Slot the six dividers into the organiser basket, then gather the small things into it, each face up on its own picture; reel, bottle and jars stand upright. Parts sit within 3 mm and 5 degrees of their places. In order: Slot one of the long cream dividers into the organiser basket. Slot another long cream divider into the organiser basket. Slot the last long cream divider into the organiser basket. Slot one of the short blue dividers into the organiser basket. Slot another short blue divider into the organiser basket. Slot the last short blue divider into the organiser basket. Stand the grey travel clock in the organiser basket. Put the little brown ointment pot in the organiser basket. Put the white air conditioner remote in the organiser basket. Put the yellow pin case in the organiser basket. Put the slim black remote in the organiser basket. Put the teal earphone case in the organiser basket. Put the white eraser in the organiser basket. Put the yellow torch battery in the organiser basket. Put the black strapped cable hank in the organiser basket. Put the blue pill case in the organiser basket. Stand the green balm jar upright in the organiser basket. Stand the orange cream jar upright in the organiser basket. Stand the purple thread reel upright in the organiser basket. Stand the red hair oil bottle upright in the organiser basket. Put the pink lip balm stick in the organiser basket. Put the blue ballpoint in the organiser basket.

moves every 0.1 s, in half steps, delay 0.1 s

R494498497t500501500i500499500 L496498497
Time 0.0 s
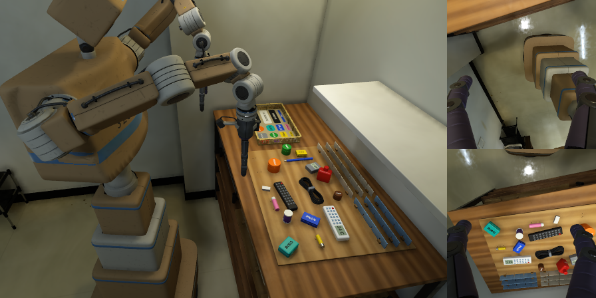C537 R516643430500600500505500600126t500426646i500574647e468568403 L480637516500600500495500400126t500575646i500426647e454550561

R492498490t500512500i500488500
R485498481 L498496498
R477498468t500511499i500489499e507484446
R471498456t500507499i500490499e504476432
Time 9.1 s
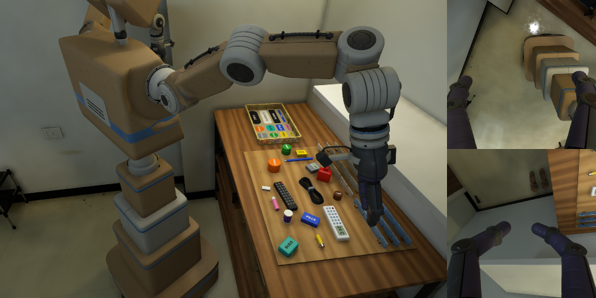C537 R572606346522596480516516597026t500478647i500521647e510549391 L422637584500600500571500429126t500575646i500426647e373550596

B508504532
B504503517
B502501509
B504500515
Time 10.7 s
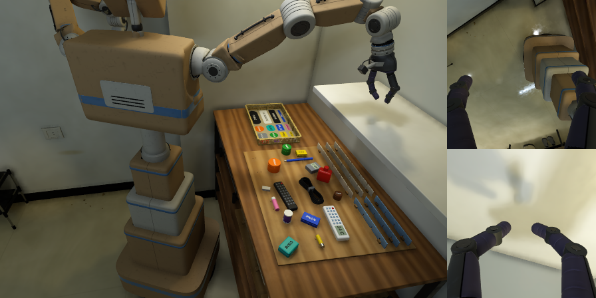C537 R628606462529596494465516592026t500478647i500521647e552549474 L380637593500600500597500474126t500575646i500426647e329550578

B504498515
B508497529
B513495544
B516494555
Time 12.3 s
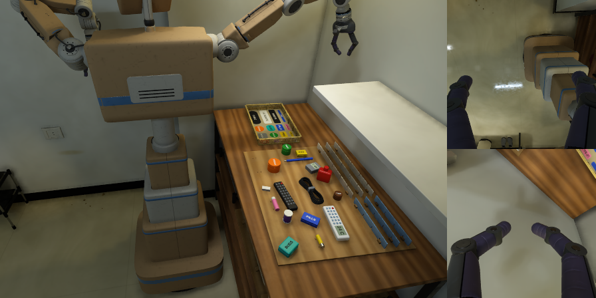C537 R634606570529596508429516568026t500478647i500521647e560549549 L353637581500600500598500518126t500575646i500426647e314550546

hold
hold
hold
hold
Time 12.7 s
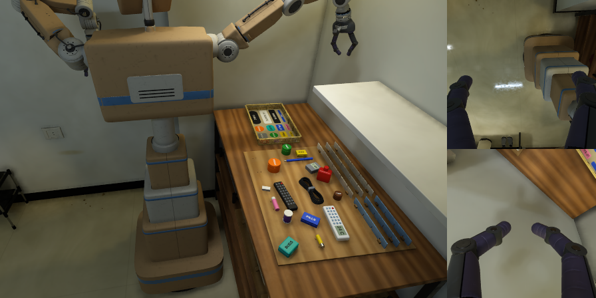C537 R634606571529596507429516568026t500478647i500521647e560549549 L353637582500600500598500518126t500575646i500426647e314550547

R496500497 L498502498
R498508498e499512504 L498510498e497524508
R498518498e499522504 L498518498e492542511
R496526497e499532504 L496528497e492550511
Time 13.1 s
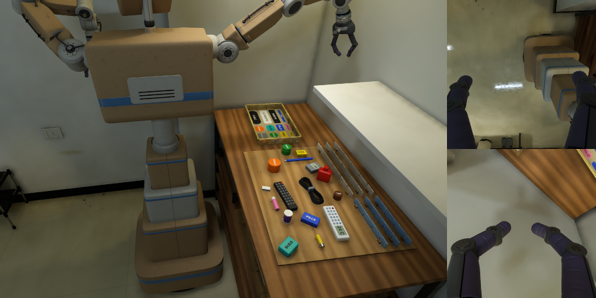C537 R634608571529596507429516568026t500478647i500521647e560550549 L353639582500600500598500518126t500575646i500426647e313552547

R496532497e500536502 L498536498e494554511
R496544497e500542498 L499544496e494562513
R497548495e503544496 L498548498e494562513
R499544496e502542498 L498546498e496558511
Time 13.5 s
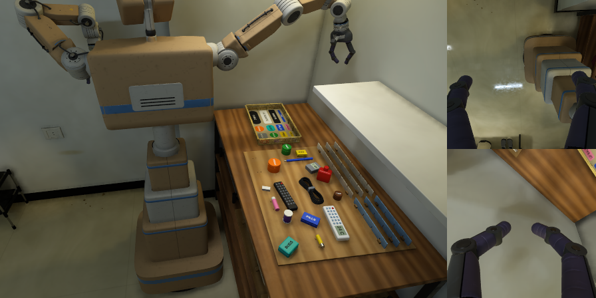C537 R634617571529596507429516568026t500478647i500521647e560558548 L353648582500600500598500518126t500575646i500426647e311565550

R498538498e500540502 L498540498e499552508
R496536497e499542504 L498538498e499550506
R496536497e499542504 L498538498e499552508
R498538498e499542504 L499542496e499552508
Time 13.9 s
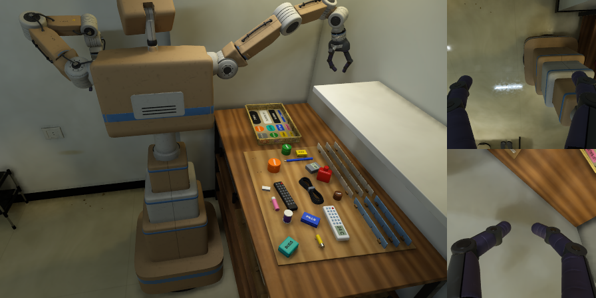C537 R634626571529596507429516568026t500478647i500521647e560567548 L353657582500600500598500518126t500575646i500426647e310577551

R498538498e499540504 L498540498e499548506
R496538497e499542504 L498538498e499546506
R496538497e499542504 L498540498e499544506
R498536498e499540504 L498538498e501540504
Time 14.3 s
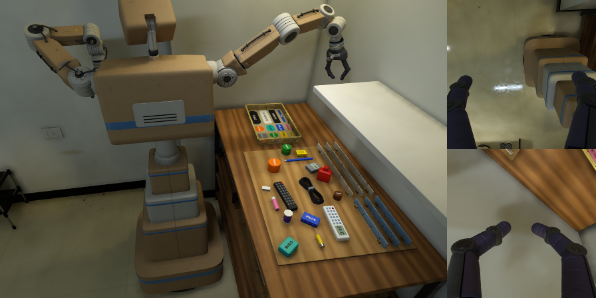C537 R634636571529596507429516568026t500478647i500521647e560576548 L353667582500600500598500518126t500575646i500426647e310588552

R499538496e499542504 L498540498e501542504
R499540496e499544504 L498542498e499544504
R496540497e501544504 L499540496e499544504
R496538497e501542504 L499538496e499542504
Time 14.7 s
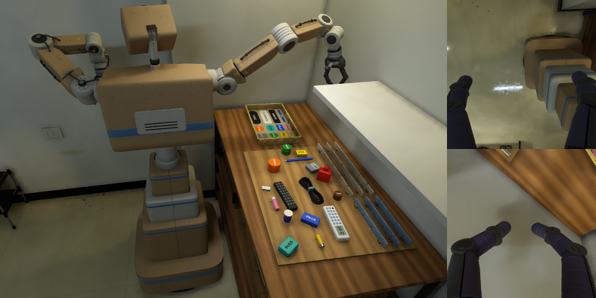C537 R634645571529596507429516568026t500478647i500521647e560585548 L353676582500600500598500518126t500575646i500426647e309597553

R498536498e499540506 L498538498e501540504
R498534498e499540508 L498538500e501538504
R496536497e499542506 L498538498e499540504
R496540497e499542504 L498540498e499542504
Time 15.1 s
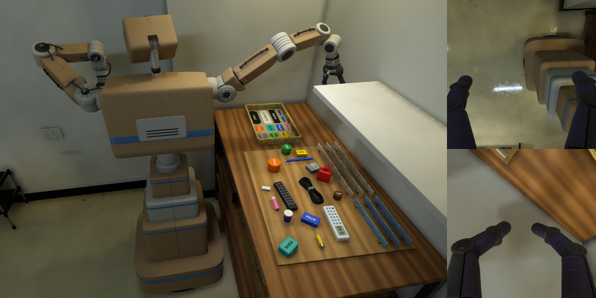C537 R634652571529596507429516568026t500478647i500521647e559594549 L353684582500600500598500518126t500575646i500426647e309606553

R498540498e499542504 L498540498e499542504
R499538496e499542506 L498540498e499542504
R499534496e499544508 L498536498e499540504
R498524498e498540512 L498524498e500534502
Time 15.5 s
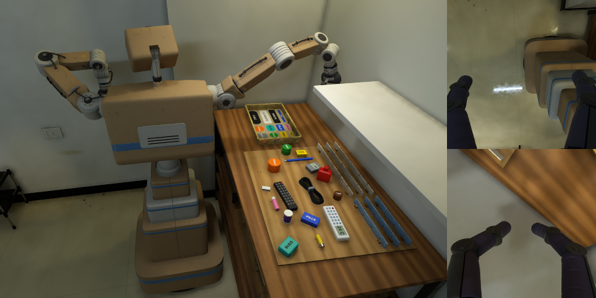C537 R634663571528596507429516568026t500478647i500521647e559603549 L353694582500600500598500518126t500575646i500426647e309616554

R498516498e498526510 L498516498e500524502
Re499512504
R499498496
hold
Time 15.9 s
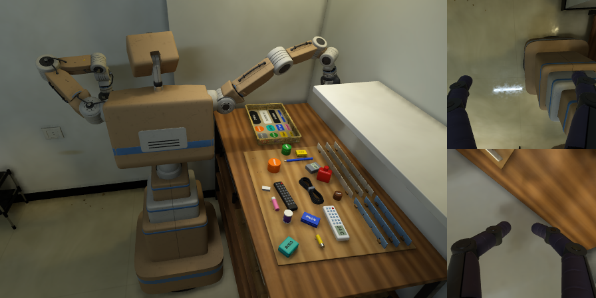C537 R634666571529595508429516568026t500478647i500521647e559609550 L353697582500600500598500518126t500575646i500426647e308621553

hold
hold
R504510489496494499500 L498500498
R512522478490486496500
R512524476485484495500
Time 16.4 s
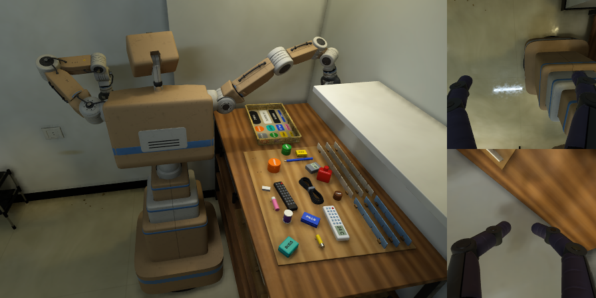C537 R634667570529596507428517567026t500478647i500521647e559609550 L353697582500600500598500518126t500575646i500426647e308621553

R508522477477484494500
R502520474465484490500
R496518475455486488500
R492514478447492487500
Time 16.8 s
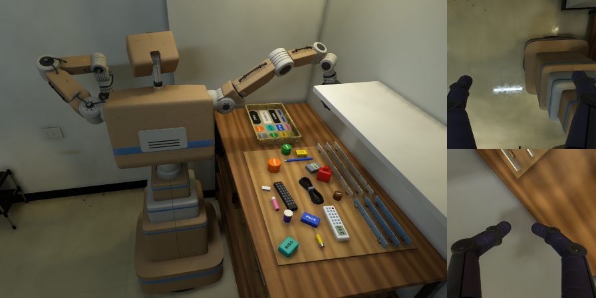C537 R637672565532595497422528555026t500478647i500521647e560610550 L353697582500600500598500518126t500575646i500426647e308621553

R489512480447496487500
R488510478449500491500
R485510471452504494500
R485514461459506501500
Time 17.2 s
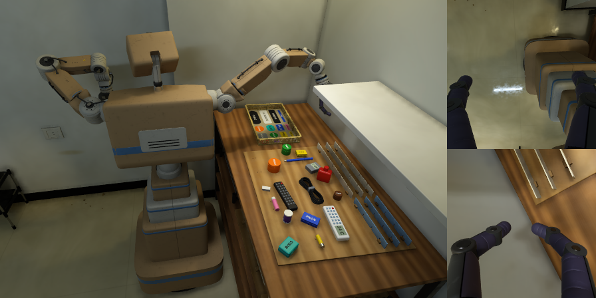C537 R635676559543581460424556532026t500478647i500521647e557610562 L353697582500600500598500518126t500575646i500426647e308621554

R483516444462504510500
R482522420466498522500
R481526401474492534500
R481528389485486540500
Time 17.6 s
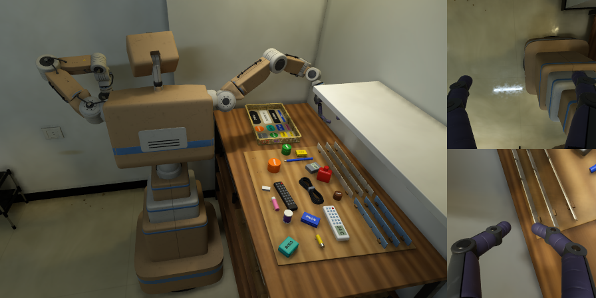C537 R632680547537568437420558516026t500478647i500521647e557616570 L353697582500600500598500518126t500575646i500426647e308621553

R483526385496480544500
R484528392503478543500
R485530400505480541500
R487534412506482536500
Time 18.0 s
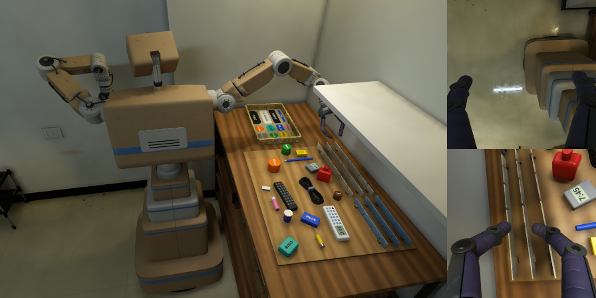C537 R629687523523574437405530500026t500478647i500521647e561615557 L353697582500600500598500518126t500575646i500426647e308621553

R491536425507484530500
R492536440506488523500
R492538452505490517500
R495540469504494511500
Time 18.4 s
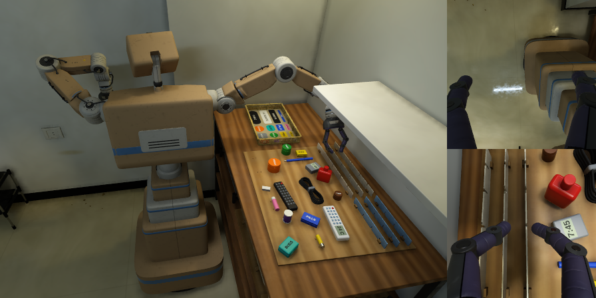C537 R627694507512580442401508490026t500478647i500521647e565618547 L353697582500600500598500518126t500575646i500426647e308621554

R496540479503496507500
R498534487499498504500
R499524494
R498512498
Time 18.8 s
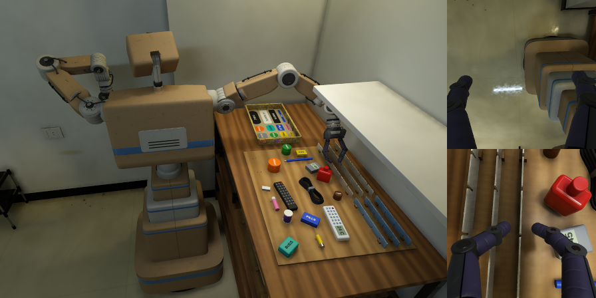C537 R627705501508582444401500486026t500478647i500521647e568623545 L353697582500600500598500518126t500575646i500426647e308621554

hold
hold
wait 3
R500498498
hold
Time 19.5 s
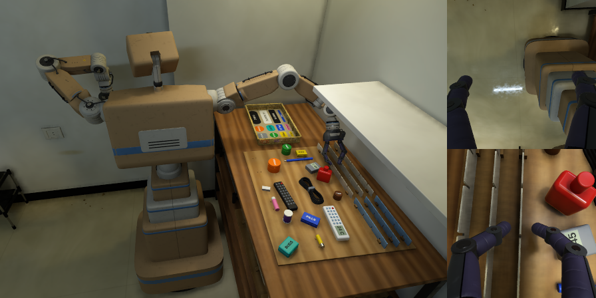C537 R626707501508582444401500486026t500478647i500521647e568624545 L353697582500600500598500518126t500575646i500426647e308621554

hold
hold
R500512498502500500500t500506500i500495500
R500526498
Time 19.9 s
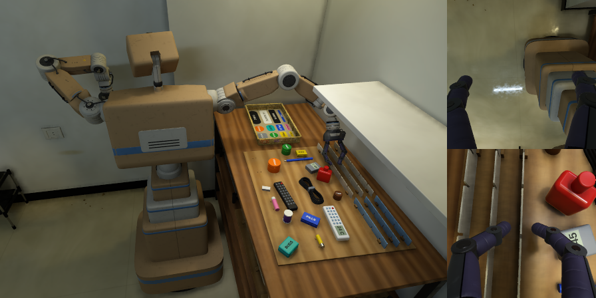C537 R627707501508582444401500486026t500478647i500521647e568625545 L353697582500600500598500518126t500575646i500426647e308621554

R500526498t500506500i500494500
R498518498t500506500i500494500
R498508500t500506500i500494500
Rt500506500i500494500
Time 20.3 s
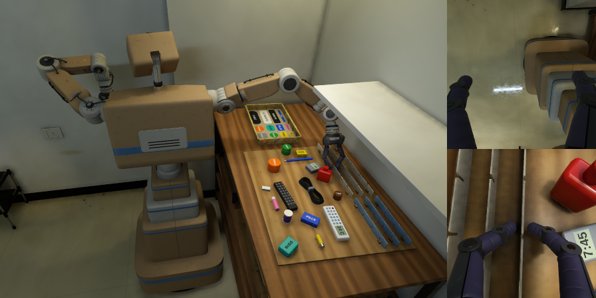C537 R627713501508583444401500486011t500486647i500514647e569628544 L353697582500600500598500518126t500575646i500426647e308621554

Rt500506500i500494500
Rt500506500i500494500
Ri500494500
Rt500509495i500487493
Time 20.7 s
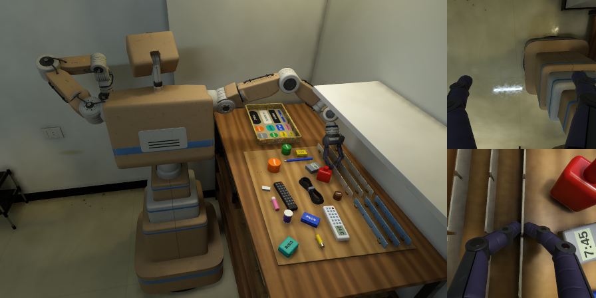C537 R627713501508583444401500486000t500492647i500509648e570628544 L353697582500600500598500518126t500575646i500426647e308621554

Rt500517490i500474485
Rt500524485i500466476
R498494498t500523486i500467478
R498482498t500523486i500466478
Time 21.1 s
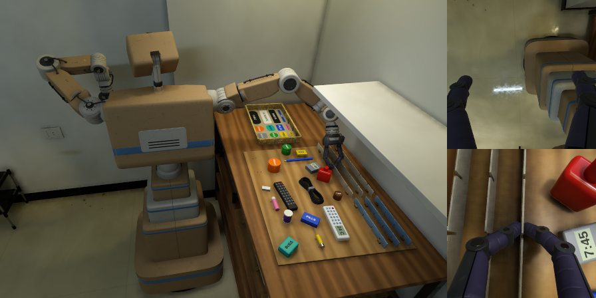C537 R627713501508583444401500486000t500494646i500507646e570628544 L353697582500600500598500518126t500575646i500426647e308621554

R498468502
R493464515
R487464530
R480466555502498498500
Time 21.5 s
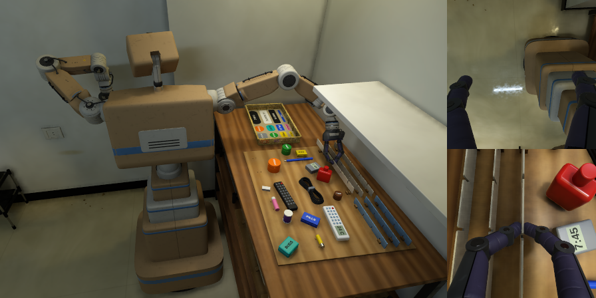C537 R626707504508583444401500486000t500494646i500507646e568625545 L353697582500600500598500518126t500575646i500426647e308621554

R472468578502496498500
R467472594502496500500
R466474604502498500500
R463476609502498500500
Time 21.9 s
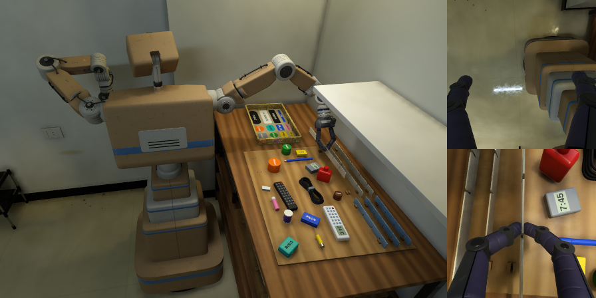C537 R620701522510583446401501483000t500494646i500507646e563616551 L353697582500600500598500518126t500575646i500426647e308621554

R458476610502498500500
R453480606504498501500
R450484603504498501500
R442488601
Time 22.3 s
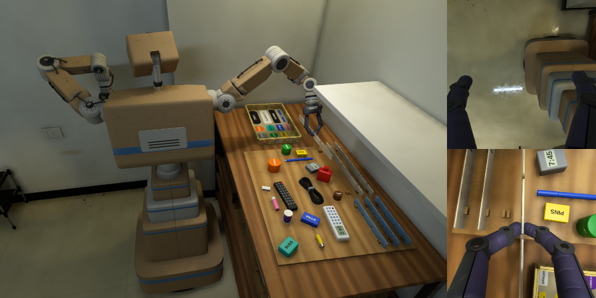C537 R610696546512584447402502481000t500494646i500507646e557611561 L353697582500600500598500518126t500575646i500426647e308621554

R436490598
R429494593
R424498588
R416500585502504502500
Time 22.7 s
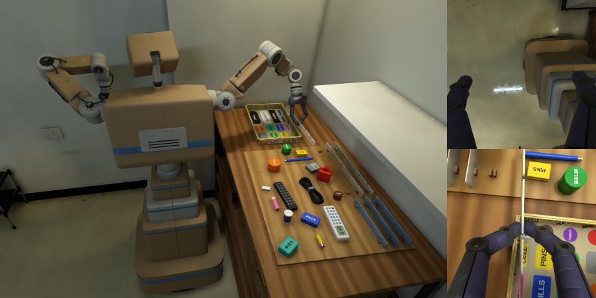C537 R596695568513584447402502480000t500494646i500507646e551608571 L353697582500600500598500518126t500575646i500426647e308621554

R411504582502506502500
R407508577502508502500
R410510572
R418510563502506502500
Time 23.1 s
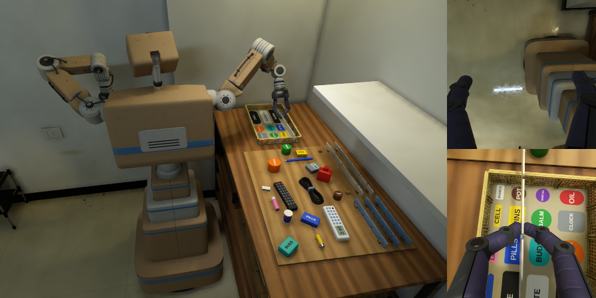C537 R576697585510584446401502484000t500494646i500507646e544608580 L353697582500600500598500518126t500575646i500426647e308621554

R425510556501506504500
R439510544
R454510533502504502500
R470512519
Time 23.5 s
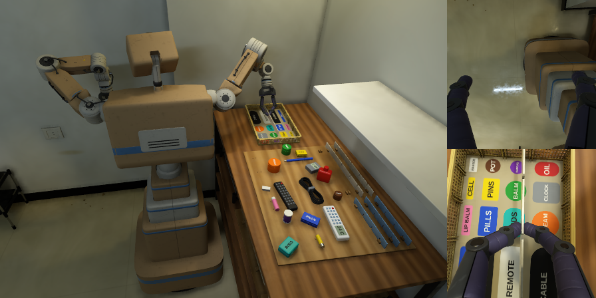C537 R561699597508584446401500486000t500494645i500507646e537610588 L353697582500600500598500518126t500575646i500426647e308621553

R486514508
R496510501
hold
R500496498
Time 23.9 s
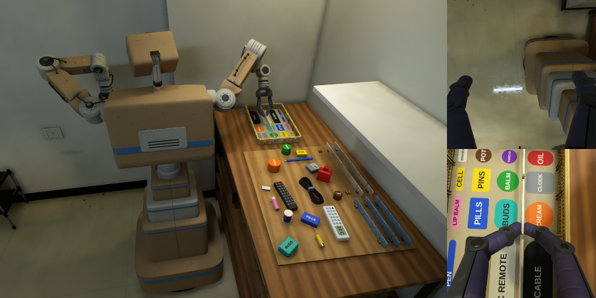C537 R558702599507584446401500487000t500494645i500507646e536612591 L353697582500600500598500518126t500575646i500426647e308621553

hold
hold
R503498494501504504500
R505498493501504508500
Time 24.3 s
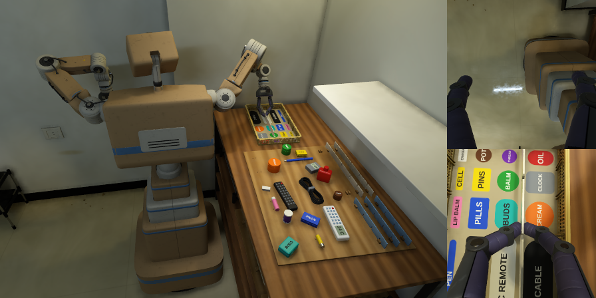C537 R558702599506584446401500487000t500494645i500507646e536612591 L353697582500600500598500518126t500575646i500426647e308621553

hold
R499498496500502502500
hold
R498496498500500500500
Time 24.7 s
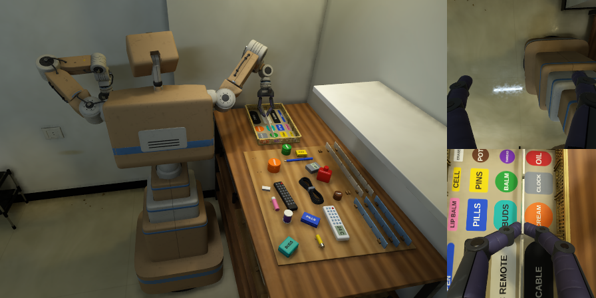C537 R559702598502584446401496490000t500494645i500507646e538613590 L353697582500600500598500518126t500575646i500426647e308621553

R500498498
R498500498
R499504496500498500500
R499506496
R499506496
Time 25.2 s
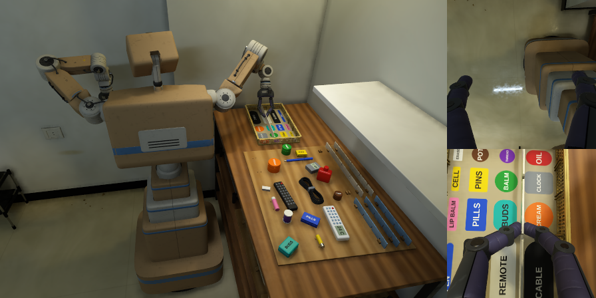C537 R559703598502584446401496489000t500494646i500507646e538614590 L353697582500600500598500518126t500575646i500426647e308621553

R499504496
R499504494
R499506494498500500500
R499508496496500499500
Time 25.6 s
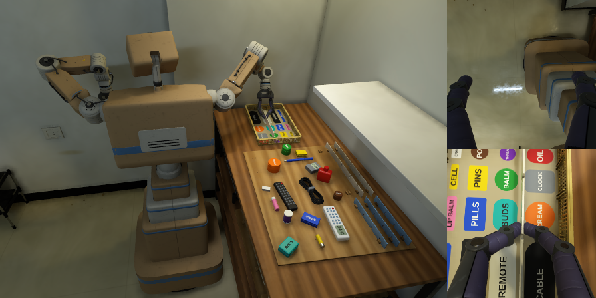C537 R559705598503584446401496489000t500494645i500507646e539614590 L353697582500600500598500518126t500575646i500426647e308621553

R498508498
R498508500498500500500
R498508500t500522487i500466477
R498508500
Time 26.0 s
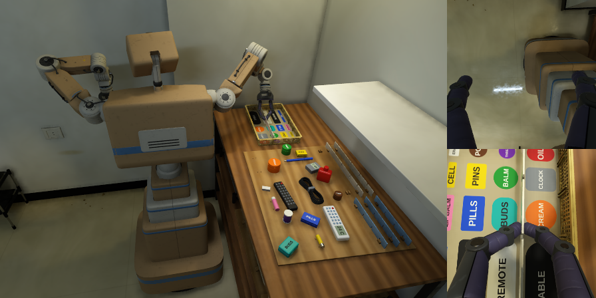C537 R559707597503583444401496489000t500494645i500507646e538617593 L353697582500600500598500518126t500575646i500426647e308621553

R498508498
R500508498
R500508498
R498508498
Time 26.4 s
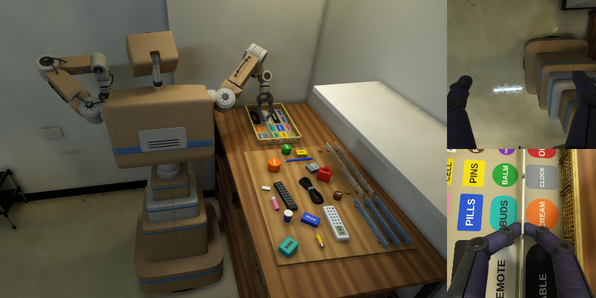C537 R559710598503583444401496489000t500494646i500507646e538619593 L353697582500600500598500518126t500575646i500426647e308621553

R498508498
R498506498
R498506498
R498506498
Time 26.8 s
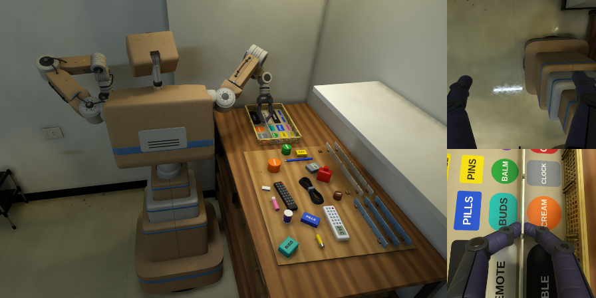C537 R559712598503583444401496489000t500494646i500507646e539620594 L353697582500600500598500518126t500575646i500426647e308621553

R498506498
R498506498
hold
R498496498
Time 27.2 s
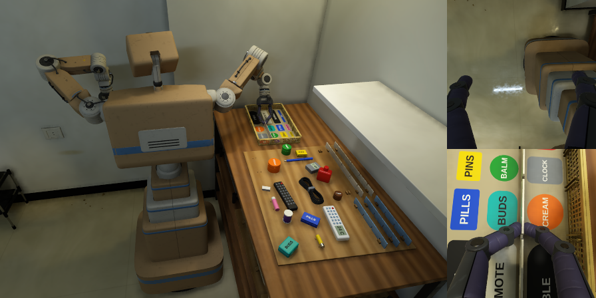C537 R559714598503583444401496489000t500494645i500507646e539621594 L353697582500600500598500518126t500575646i500426647e308621553

hold
hold
hold
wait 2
R500498498t500517491i500473484
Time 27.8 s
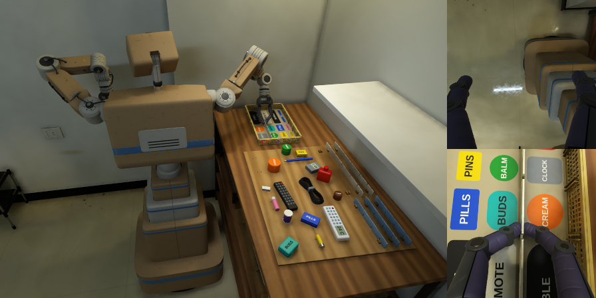C537 R559714598503583444401496489000t500494646i500507646e539621594 L353697582500600500598500518126t500575646i500426647e308621553

Rt500506498i500490496
Rt500499500i500501500
Rt500497500i500503500
Rt500496500i500503500
hold
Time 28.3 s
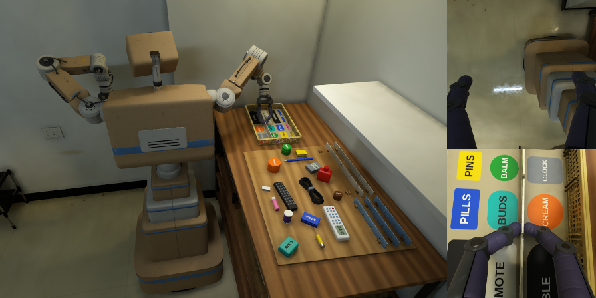C537 R559714598503583444401496489001t500492646i500509647e539621594 L353697582500600500598500518126t500575646i500426647e308621553

Rt500498500i500502500
Rt500498500i500501500
R498494498
R498482498
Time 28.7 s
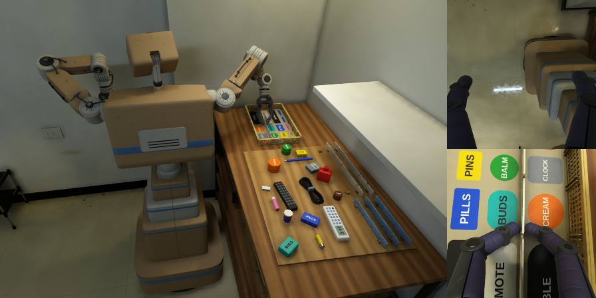C537 R559714598503583444401496489006t500489646i500512647e539621594 L353697582500600500598500518126t500575646i500426647e308621553

R498470498
R498466498
R498468498
R498480498
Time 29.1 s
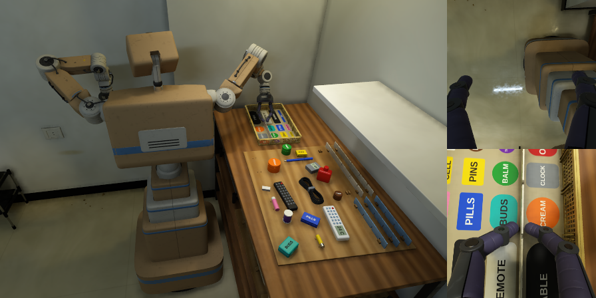C537 R559709598503583444401496489007t500488646i500512647e538618593 L353697582500600500598500518126t500575646i500426647e308621553

hold
hold
R503484492t500494500i500506500
R509474485t500491500i500509500
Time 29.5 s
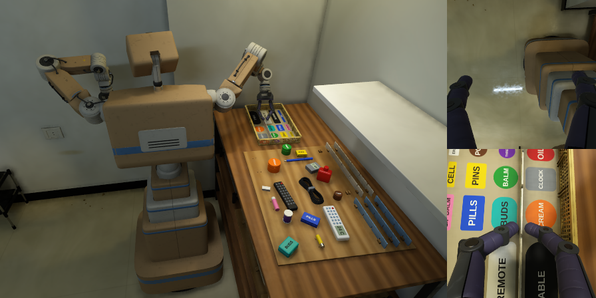C537 R559707598503583444401496489007t500488646i500512647e538617593 L353697582500600500598500518126t500575646i500426647e308621553

R522474467
R540476448t500495500
R555480426
R566486412498500498500
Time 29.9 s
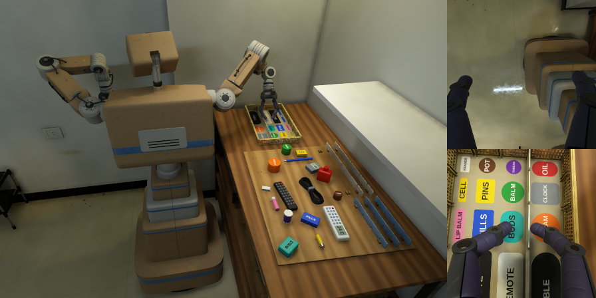C537 R565702591503583444401496489024t500479646i500520647e541613587 L353697582500600500598500518126t500575646i500426647e308621553

R573490405
R576490404498498498500
R574492401
R574494401499498496500
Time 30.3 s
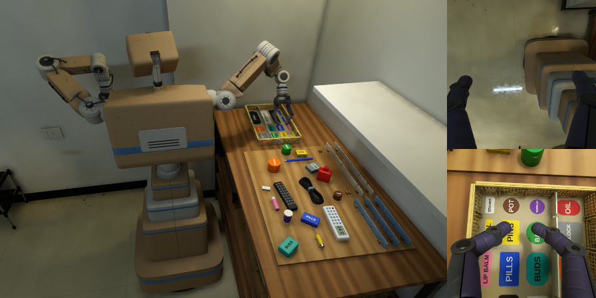C537 R581700572503583444401496489026t500478646i500521647e550610575 L353697582500600500598500518126t500575646i500426647e308621553

R576496400
R578494402
R576494404
R576496404499498496500
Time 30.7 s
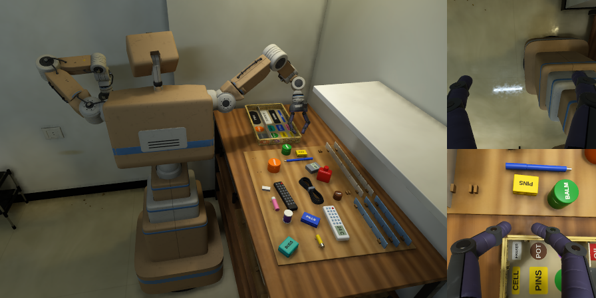C537 R598700551504583444401497488026t500478646i500521647e556611564 L353697582500600500598500518126t500575646i500426647e308621553

R578498400
R578498402501498496500
R578498400
R576498404499498496500
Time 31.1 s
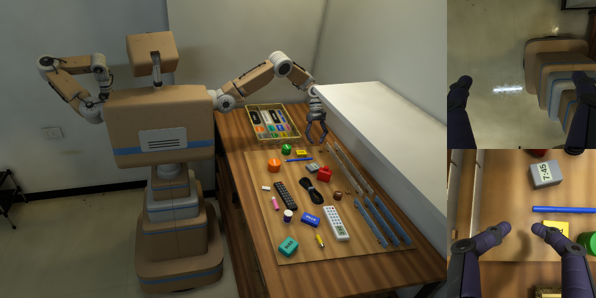C537 R615701530505583444401498488026t500478646i500521647e562616557 L353697582500600500598500518126t500575646i500426647e308621553

R573500409499496496500
R565502418
R552504434
R541504450
